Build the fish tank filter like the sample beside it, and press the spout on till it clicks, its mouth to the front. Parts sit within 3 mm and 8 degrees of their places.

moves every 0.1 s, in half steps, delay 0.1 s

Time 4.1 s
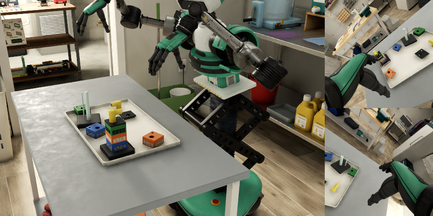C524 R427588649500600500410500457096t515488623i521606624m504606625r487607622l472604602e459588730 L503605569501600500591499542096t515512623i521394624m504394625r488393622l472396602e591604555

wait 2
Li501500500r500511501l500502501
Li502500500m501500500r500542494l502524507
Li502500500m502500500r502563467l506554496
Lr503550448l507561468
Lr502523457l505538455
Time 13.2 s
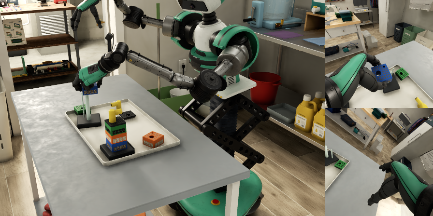C524 R415588672500600500410500457096t515488623i521606624m504606625r487607622l472604602e461591747 L430626583484583553596500528050t515487624i523422626m507422625r490457556l478458551e538621569

L493500515
L484502532
L475502548
L473504552
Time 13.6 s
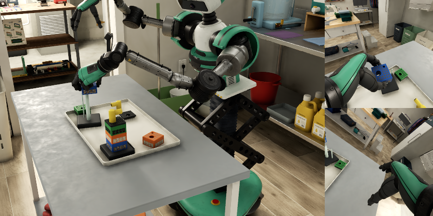C524 R416588672500600500410500457096t515488623i521606624m504606625r487607622l472604602e461591747 L428626586484583553596500528050t515487624i523422626m507422625r490457556l478458551e536621570

L479506543
L487506527
L495508511500498500500
L499514506
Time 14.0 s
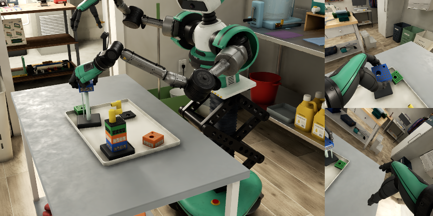C524 R415589673500600500410500457096t515488623i521606624m504606625r487607622l472604602e461591747 L424628594484583553596500528050t515487624i523422626m507422625r490457556l478458551e533622573

L501520502e506506495
L500524500e506506495
L500522500t504470494i499515497
L500518500
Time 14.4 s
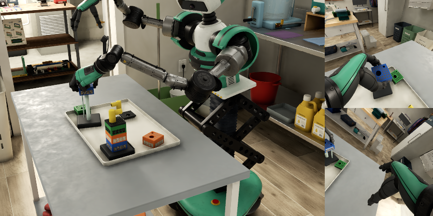C524 R415589673500600500410500457096t515488623i521606624m504606625r487607622l472604602e461592747 L423632595484583553596500529050t515487624i523422626m507422625r490457556l478458551e533623572

L502512499
hold
L501508502499500498500
L500508503
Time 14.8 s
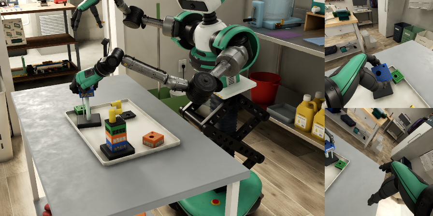C524 R416588672500600500410500457096t515488623i521606624m504606625r487607622l472604602e461591747 L423633595483583553596501529050t516487625i524422625m507422625r490457556l478458551e534624572

hold
hold
L500504503499502498500
L500500503
L500500503500506497500
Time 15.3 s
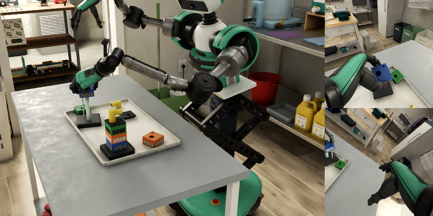C524 R416588672500600500410500457096t515488623i521606624m504606625r487607622l472604602e461591747 L423633595483584552596501528050t517487625i524422625m507422625r490457556l478458551e534624572

L501502502500510497500t501469494
L501506502500508500500
L500504500500504500500
hold
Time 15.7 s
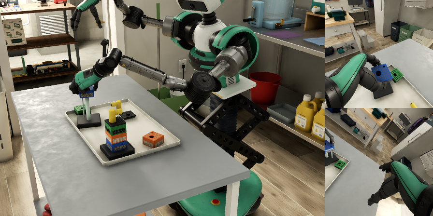C524 R415588673500600500410500457096t515488623i521606624m504606625r487607622l472604602e461591747 L423634595487584553597500524050t516488625i524422625m507423625r490457556l478458551e533624573

hold
hold
L500520500
L500538500
L501560502
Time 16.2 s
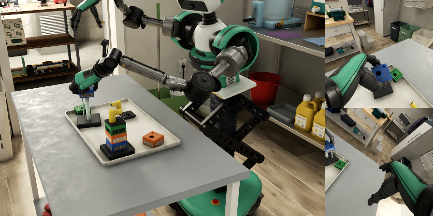C524 R416588673500600500410500457096t515488623i521606624m504606625r487607622l472604602e461591747 L423635595487583554597500523050t516488625i524423625m507423625r490457556l478458551e533624573

L500578500
L500588500
L500588500t499469493
L500584500
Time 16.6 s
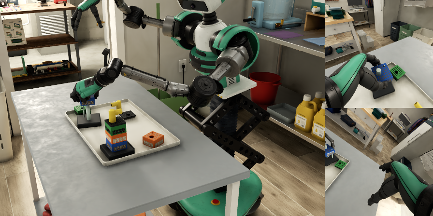C524 R416588673500600500410500457096t515488623i521606624m504606625r487607622l472604602e461591747 L424646595486583554597501523050t518488625i524423625m507423625r490457556l478458551e535630574

L500576500
L500560500
L500546500
L500534500
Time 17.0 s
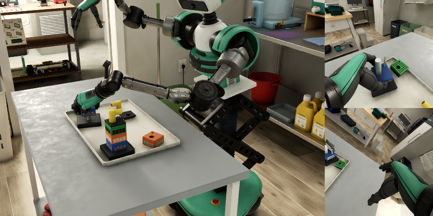C524 R416588673500600500410500457096t515488623i521606624m504606625r487607622l472604602e461591747 L423655595486583554597501523050t518488625i524423625m507423625r490457556l478458551e536633575

hold
Lt498469493i499514498
hold
L500522500t498464491i498516497m498517495
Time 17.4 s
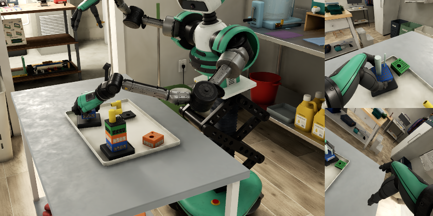C524 R416588673500600500410500457096t515488623i521606624m504606625r487607622l472604602e461591747 L423657595486583554597501523050t517488625i524423625m507423625r490457556l478458551e536634575

L500528500t500457487i498520496m498520494
L502536499t501456487
L502542499t501456486m499521493
L502540499
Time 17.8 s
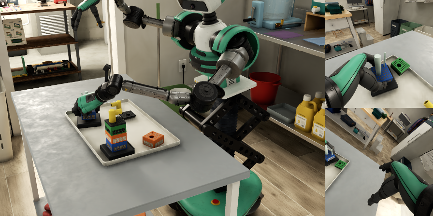C524 R416588673500600500410500457096t515488623i521606624m504606625r487607622l472604602e461591747 L423659595486583554597501523049t516487624i525423625m507423625r490457556l478458551e537635575

L500534500
Lt502456486i497521495
hold
hold
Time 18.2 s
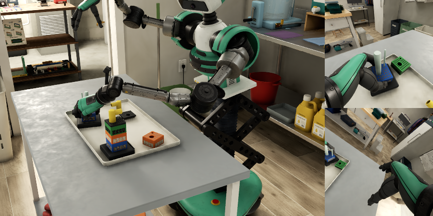C524 R416588673500600500410500457096t515488623i521606624m504606625r487607622l472604602e461591747 L423660595486583554597501523049t518487624i525423625m507423625r490457556l478458551e537635576

L502516499t500477496i499511498m499511497e504498495
L502506499t499500500i501500500m500500501e502494493
L500504500t500501500i500499500m500499500
Lt500501500i500499500m500499500
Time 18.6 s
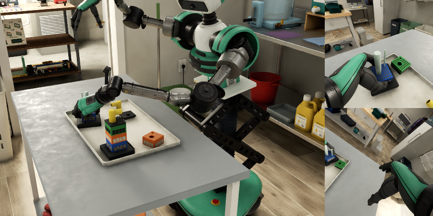C524 R416588673500600500410500457096t515488623i521606624m504606625r487607622l472604602e461592747 L423661595487583554597500523051t518488624i525422625m507422625r490457556l478458551e537635575

Lt500501500i500498500m500498500
Lt499502500i500497500m500498500
Lt498507500i499492500m500491500r500502504l500501503
L500496500t498508500i499490500m499489500r500501504
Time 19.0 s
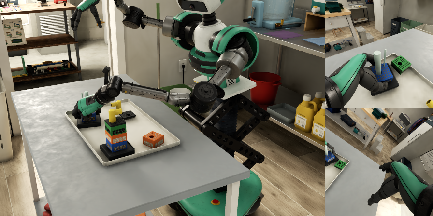C524 R416588673500600500410500457096t515488623i521606624m504606625r487607622l472604602e461591747 L424661595487584553597500523056t518491624i525419625m507420625r490457556l478458551e537635575

L502476499t498505500i499493500m499492500r500502507l501502506
L502452499498498501500t499501500m499498500l500501503
L501422502497492500500t499499500r500500503l500500503
L504402499497484500500r500500502l500500502
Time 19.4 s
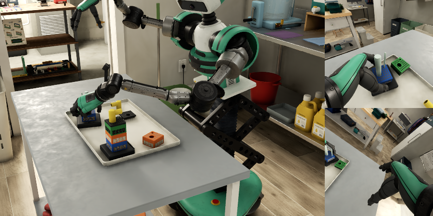C524 R415588672500600500410500457096t515488623i521606624m504606625r487607622l472604602e461591747 L424657595487584553597500524072t516498624i524410625m506410625r490459563l478460556e537633574

L517394493494478499500r500500502
L534402482493474498500
L560430466495474496500r500500502l501500501e546472461
L581466451495474496500
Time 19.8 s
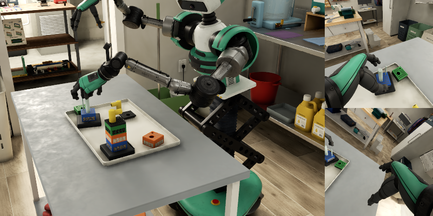C524 R415588673500600500410500457096t515488623i521606624m504606625r487607622l472604602e461591747 L427636593480586548593500538071t515497624i524410625m506410625r490459565l478460558e538626570

L595500443495478496500
L596518442496482498500l500501501
L596526442498484497500
L595528443498484497500
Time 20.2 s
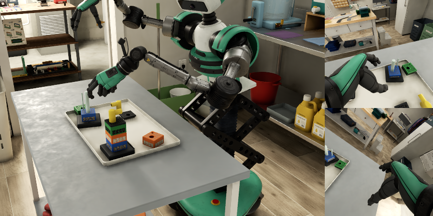C524 R416588672500600500410500457096t515488623i521606624m504606625r487607622l472604602e461591747 L447634581473588540584501554071t515497624i524410625m506410625r490459566l479461559e561625559

L595528443496482495500e611476479
L595528443496482495500
L596526442496484495500
L595526443498484497500
